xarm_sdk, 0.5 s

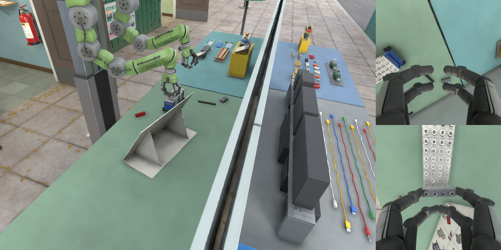R 475 -28 140, 2 1 -100, 99 10 2, 56, tips 19 -34 146, 18 38 146, -18 5 139, -18 -5 139. L 503 276 211, 26 16 -95, 44 86 27, 16, tips 19 16 131, 18 -16 130, -18 -16 130, -18 16 130. Base. Camera 999 -1184 880, -26 75 -61, 93 36 5
right.set_servo_cartesian([475.0, -28.1, 140.1, 179.1, -0.3, 95.7])
right.set_gripper_position(380)
right.move_thumb(18.5, -34.3, 145.9)
right.move_index(18.4, 38.0, 146.2)
right.move_middle(-18.4, 5.2, 138.8)
right.move_ring(-18.4, -4.8, 138.9)
left.set_servo_cartesian([502.7, 276.5, 211.1, 164.4, 8.6, 150.4])
left.set_gripper_position(110)
left.move_thumb(18.6, 16.2, 130.7)
left.move_index(18.4, -16.1, 130.5)
left.move_middle(-18.4, -16.1, 130.3)
left.move_ring(-18.4, 16.2, 130.1)
base.move(0.0, 0.0, 0.0)

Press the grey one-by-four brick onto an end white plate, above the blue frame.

right.set_servo_cartesian([464.5, -32.8, 129.2, 180.1, -0.2, 91.5])
right.set_gripper_position(279)
right.move_thumb(18.5, 4.9, 131.0)
right.move_index(18.4, -17.1, 121.2)
right.move_middle(-18.4, -14.0, 127.0)
right.move_ring(-18.4, 14.5, 126.6)
left.set_servo_cartesian([475.0, 186.6, 154.7, 174.7, -1.0, 109.8])
left.move_thumb(18.6, 16.9, 130.4)
left.move_index(18.4, -16.3, 130.7)
left.move_middle(-18.4, -15.7, 130.4)
left.move_ring(-18.4, 16.0, 130.4)
base.move(-0.1, 0.2, 0.0)
